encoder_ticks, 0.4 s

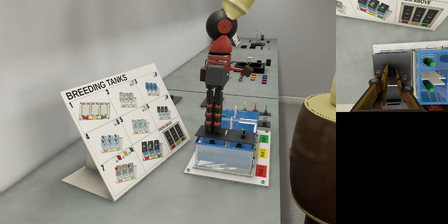R joints -22 -1 39 109 4 31 21, 437 175 133, 2 4 -100, -3 -100 -5, 17. Torso joints 277. Base. Camera 315 1013 479, 28 -90 -34, -95 -30 -1
1798,2034,2492,3283,2091,2406,2282,17,277,0,0,2048

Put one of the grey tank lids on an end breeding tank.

1798,2045,2499,3279,2093,2392,2279,9,277,0,0,2048
